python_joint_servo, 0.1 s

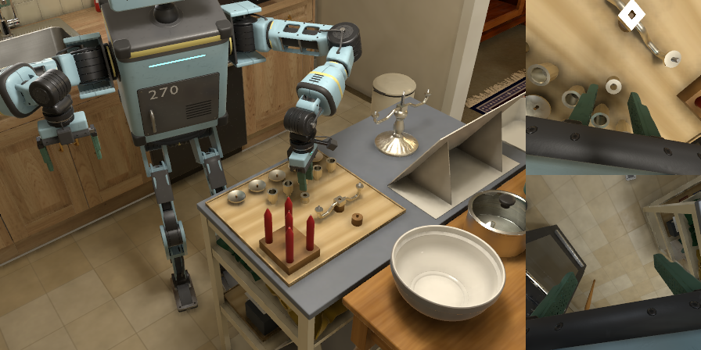R joints 134 72 -95 121 -74 101 -129, 378 -346 290, 0 0 -100, 0 100 0, 110. L joints 118 47 -116 106 84 -71 -75, 482 264 87, 7 7 -100, 71 -71 0, 44. Torso joints 461. Base. Camera 1551 -259 1077, -73 26 -63, 37 93 -4
right.servo_j([2.333, 1.256, -1.657, 2.115, -1.295, 1.767, -2.260])
right.gripper.move(0.110)
left.servo_j([2.060, 0.823, -2.023, 1.856, 1.471, -1.237, -1.310])
left.gripper.move(0.044)
torso.move(0.461)
base.move(0.000, 0.000, 0.000)

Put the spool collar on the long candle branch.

right.servo_j([2.332, 1.257, -1.658, 2.116, -1.295, 1.766, -2.261])
left.servo_j([2.012, 0.814, -2.012, 1.789, 1.541, -1.199, -1.387])
